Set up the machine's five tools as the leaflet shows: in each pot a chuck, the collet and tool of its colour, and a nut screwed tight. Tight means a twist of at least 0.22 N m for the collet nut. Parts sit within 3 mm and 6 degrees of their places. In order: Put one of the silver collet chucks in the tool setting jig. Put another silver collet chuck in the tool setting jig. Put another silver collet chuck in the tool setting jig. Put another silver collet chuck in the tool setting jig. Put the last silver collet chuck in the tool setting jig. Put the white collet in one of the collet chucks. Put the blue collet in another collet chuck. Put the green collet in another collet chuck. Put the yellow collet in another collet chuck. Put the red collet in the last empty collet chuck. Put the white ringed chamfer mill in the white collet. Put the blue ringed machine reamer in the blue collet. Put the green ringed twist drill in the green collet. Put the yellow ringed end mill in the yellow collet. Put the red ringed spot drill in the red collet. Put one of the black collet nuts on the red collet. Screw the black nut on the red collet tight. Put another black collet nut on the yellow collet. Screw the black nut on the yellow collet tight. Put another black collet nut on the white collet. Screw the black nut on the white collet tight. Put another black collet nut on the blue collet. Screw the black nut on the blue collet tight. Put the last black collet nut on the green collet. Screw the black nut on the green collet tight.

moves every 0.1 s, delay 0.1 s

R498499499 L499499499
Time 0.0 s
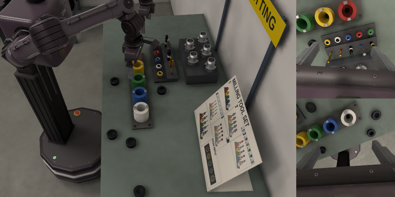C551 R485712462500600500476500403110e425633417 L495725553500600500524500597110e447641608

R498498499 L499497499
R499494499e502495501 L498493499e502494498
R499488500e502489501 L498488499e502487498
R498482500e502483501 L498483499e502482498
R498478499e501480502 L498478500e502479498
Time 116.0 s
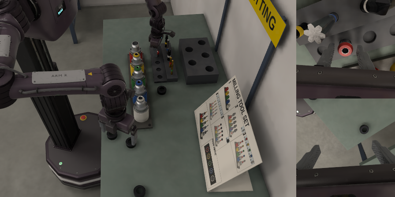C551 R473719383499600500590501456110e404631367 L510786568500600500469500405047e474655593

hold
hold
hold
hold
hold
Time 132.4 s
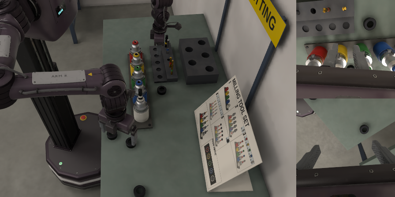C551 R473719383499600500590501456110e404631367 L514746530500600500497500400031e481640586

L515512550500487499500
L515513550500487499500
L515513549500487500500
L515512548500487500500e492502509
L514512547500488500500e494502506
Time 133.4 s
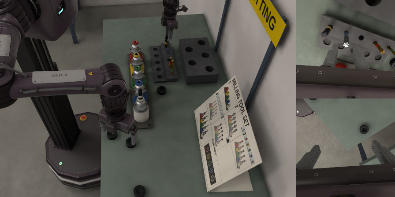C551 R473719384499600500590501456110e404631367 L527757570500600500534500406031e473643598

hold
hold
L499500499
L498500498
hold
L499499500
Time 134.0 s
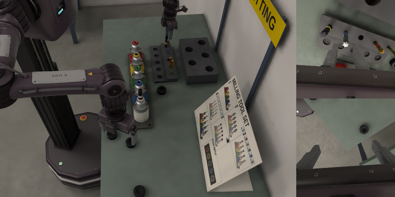C551 R473719384499600500590501456110e404631367 L526757569500600501533501406031e473643598

hold
hold
L499508500
L499517501499500499500
L499526501
L499531500
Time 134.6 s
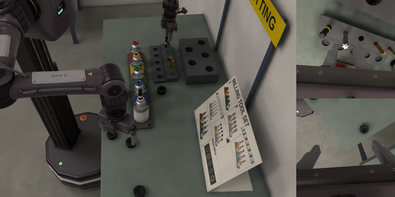C551 R473719383499600500590501456110e404631367 L526762570500600500534500406031e474646596

L499532500
L499530500500500500500
L499524500
L499516500
L499507500
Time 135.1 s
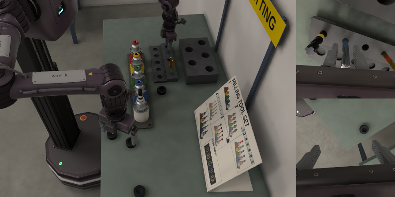C551 R473719383499600500590501456110e404631367 L527777570500600500533500406031e477654589

hold
hold
L499499500500500500469
hold
hold
hold
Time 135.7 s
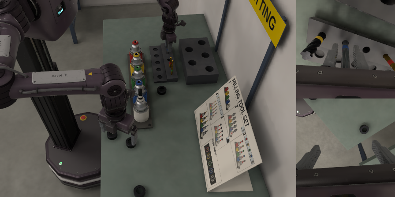C551 R473719383499600500590501456110e404631367 L527779570500600500533500406031e477656588

hold
hold
hold
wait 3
L499485500
L498470500
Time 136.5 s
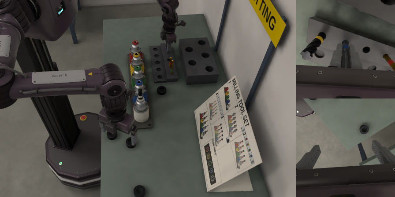C551 R473719383499600500590501456110e404631367 L526779570500600500533500406014e477654589

L497458498
L495451493
L490454482500499500500e496477511
L485463470500497500500
L482474461500496501500
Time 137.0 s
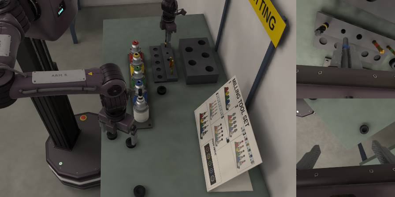C551 R473719384499600500590501456110e404631367 L524758566501600500534499406014e473644598

L479483455500496501500
L478488452500496500500
L478490453500496500500
L477490453500496500500
L477490453500496500500e516501477
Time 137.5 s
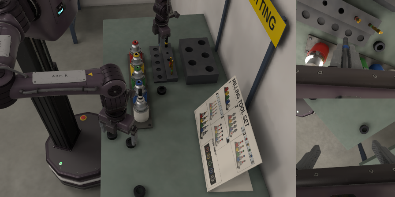C551 R473719383499600500590501456110e404631367 L513748539501600500542500409014e477643592

L477490453500496500500e518500472
L478490453500496500500
L479489453500496500500
L478489453500496501500
L477490453499496501500
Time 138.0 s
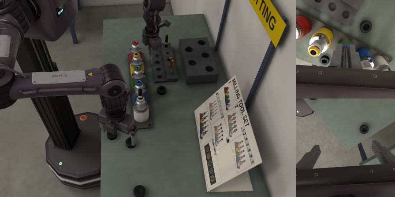C551 R473719383499600500590501456110e404631367 L501743512501600500549500413014e486644576

L477490454499496500500
L478490454500496500500e512494455
L479490456500496500500e510489452
L484491465500497500500e506489461
L488494477e503490472
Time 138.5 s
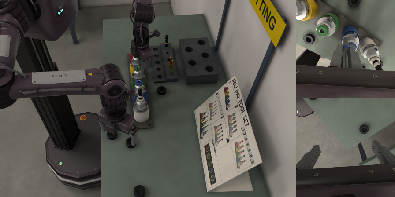C551 R473719383499600500590501456110e404631367 L489738487500600500556500417014e491641554

L494497490499499500500e501493485
L497498498
L499499502
hold
hold
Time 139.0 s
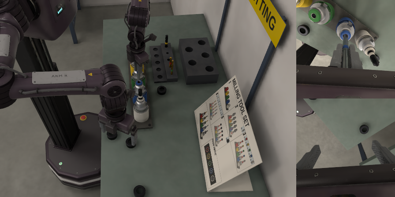C551 R473719383499600500590501456110e404630367 L487737482500600500557500418014e491640550

hold
L499505501
L500510502501500500500
L500510502
L500506501
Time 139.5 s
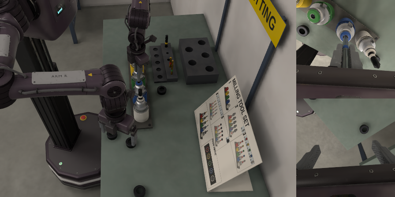C551 R472719383499600500590501456110e404630367 L487740482500600501557501418014e491641549

L499505501
L499505501
L499507501
L499510501
L499512502
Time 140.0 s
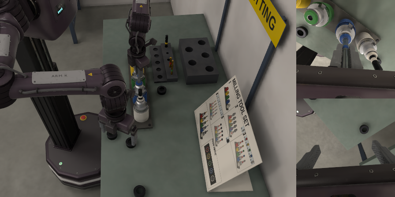C551 R473719383499600500590501456110e404630367 L487743482500600501557501418014e491643549

L499513501
L500512501
L499510501
L499506501499500499500
hold
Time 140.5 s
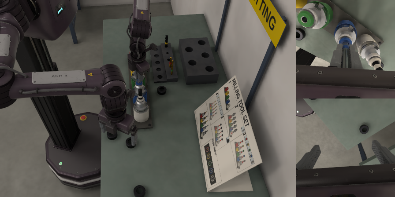C551 R473719383499600500590501456110e404630367 L487751482500600501557500418014e490647548

hold
L499500501500500500518
hold
hold
hold
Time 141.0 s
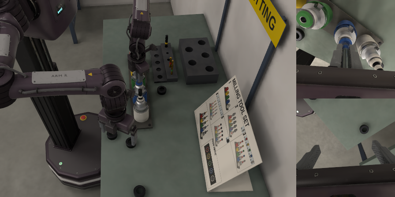C551 R473719383499600500590501456110e404630367 L487751482501600500557500418016e490647547

hold
L499499502
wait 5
L500499503
hold
hold
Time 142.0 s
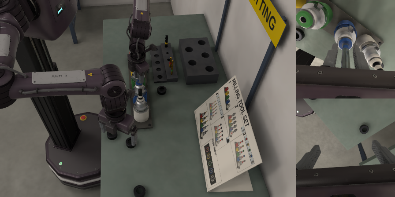C551 R473719383499600500590501456110e404630367 L487751482501600500557500418032e490647548

hold
L499485501
L499469501500500500495
L499457501
L499452501e503468504
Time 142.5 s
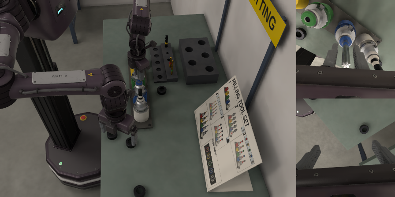C551 R473719383499600500590501456110e404630367 L487742482501600500557500418032e491642550

L500459503e503464501
L502473504500501500500e500476501
L505490507500502501500e500490505
L510502511500504501500e500498508
L517513520500506500500
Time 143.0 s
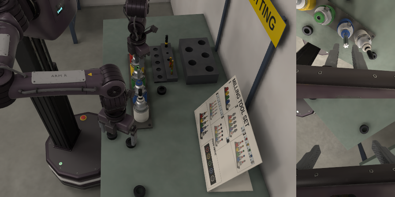C551 R472719383499600500590501456110e404630367 L489727484500600500555500417027e492631552

L524517527500508500500
L529520533500510500500
L532523536500512500500
L533524536500512499500
L533524536500512499500
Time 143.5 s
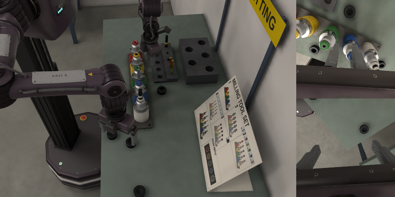C551 R473719383499600500590501456110e404630367 L505738500500600500538500408027e490634565

L533523536500512500500
L533523536500512500500
L533523536500512499500
L532523535500512499500
L526518529499509500500
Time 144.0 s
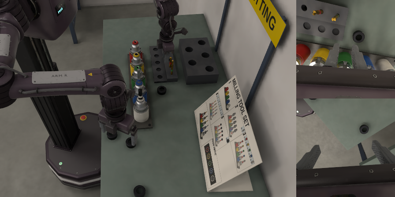C551 R473719383499600500590501456110e404630367 L522750518500600501518501402027e489637569

L518512520499506500500
L508506511500504499500
hold
hold
hold
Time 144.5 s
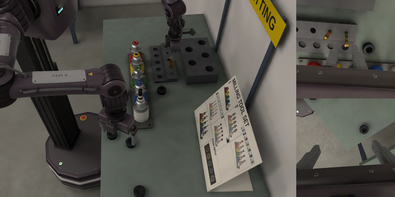C551 R473719383499600500590501456110e404630367 L531757527500600500507500400027e489640569

hold
L500508500
L499518499
L498527499
L499531500
